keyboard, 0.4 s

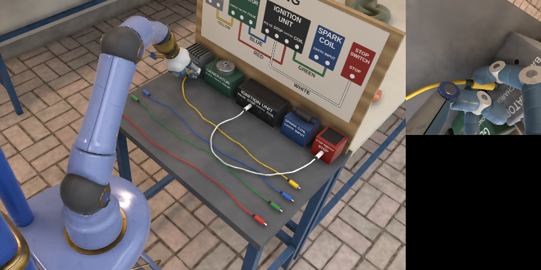R -3 892 1118, 38 87 30, 68 -49 55, 19, tips 0 28 102, 12 2 132, -12 4 132. Base. Camera 910, 4 73 68, 100 -5 0

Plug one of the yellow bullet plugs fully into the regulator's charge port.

> d2 r5 w2 i2 l2 x15
